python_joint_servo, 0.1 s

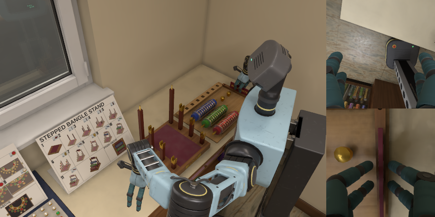R joints 59 95 -110 57 -45 42 -129, 237 -733 54, 17 -6 -98, -32 -95 0, 21, tips 19 -19 131, 19 19 131, -19 19 131, -19 -19 131. L joints -17 121 11 128 -71 66 -48, 367 299 256, 0 0 -100, 0 -100 0, 112, tips 19 66 131, 19 -66 131, -19 -66 131, -19 66 131. Torso joints 812. Base. Camera 50 791 1174, 32 -67 -66, -90 -43 0
right.servo_j([1.025, 1.664, -1.928, 1.002, -0.789, 0.737, -2.252])
right.gripper.move(0.021)
right.move_thumb(0.019, -0.019, 0.131)
right.move_index(0.019, 0.019, 0.131)
right.move_middle(-0.019, 0.019, 0.131)
right.move_ring(-0.019, -0.019, 0.131)
left.servo_j([-0.294, 2.106, 0.196, 2.243, -1.231, 1.158, -0.838])
left.gripper.move(0.112)
left.move_thumb(0.019, 0.066, 0.131)
left.move_index(0.019, -0.066, 0.131)
left.move_middle(-0.019, -0.066, 0.131)
left.move_ring(-0.019, 0.066, 0.131)
torso.move(0.812)
base.move(0.000, 0.000, 0.000)

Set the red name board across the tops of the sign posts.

right.servo_j([1.025, 1.663, -1.929, 1.000, -0.788, 0.737, -2.252])
right.gripper.move(0.020)
right.move_thumb(0.019, -0.016, 0.131)
right.move_index(0.019, 0.017, 0.131)
right.move_middle(-0.019, 0.017, 0.131)
right.move_ring(-0.019, -0.017, 0.131)
